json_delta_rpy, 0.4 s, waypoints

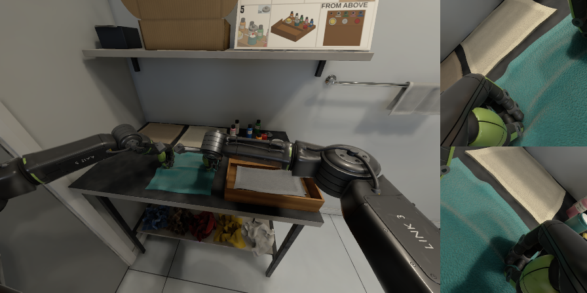R 537 121 17, -1 4 -100, 98 20 0, 0, tips 16 44 121, 21 59 125, 3 60 125, -13 55 122, -28 56 109. L 535 296 17, -1 -4 -100, -98 21 0, 0, tips 14 -42 124, 21 -56 125, 4 -57 125, -13 -54 122, -28 -55 110. Base. Head 8 35. Camera 109 15 445, 81 11 -58, 14 -99 0

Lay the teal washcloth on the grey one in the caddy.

{"right": {"position": {"x": -1.1, "y": -0.5, "z": -3.0}, "rotation": {"roll": -0.1, "pitch": 0.4, "yaw": -0.1}, "thumb": {"thumb_x": 2.2, "thumb_y": 20.8, "thumb_z": -10.1}, "index": {"index_x": -0.8, "index_y": -16.2, "index_z": -6.1}, "middle": {"middle_x": 1.0, "middle_y": -9.5, "middle_z": -3.5}, "ring": {"ring_x": 0.0, "ring_y": -1.3, "ring_z": 0.0}, "little": {"little_x": 0.0, "little_y": -1.2, "little_z": 0.0}}, "left": {"position": {"x": -1.5, "y": -0.3, "z": 18.2}, "rotation": {"roll": -0.3, "pitch": -1.0, "yaw": 0.0}, "grip": 0.54, "thumb": {"thumb_x": 0.5, "thumb_y": 27.5, "thumb_z": 0.1}, "index": {"index_x": -0.5, "index_y": -22.4, "index_z": 0.3}, "middle": {"middle_x": 0.3, "middle_y": -22.7, "middle_z": 0.5}, "ring": {"ring_x": 0.0, "ring_y": -23.4, "ring_z": 0.1}, "little": {"little_x": 0.6, "little_y": -25.2, "little_z": -0.6}}, "base": {"forward": -0.1, "left": 0.0, "turn_left": 0.0}, "head": {"pan": -0.1, "tilt": 0.1}}
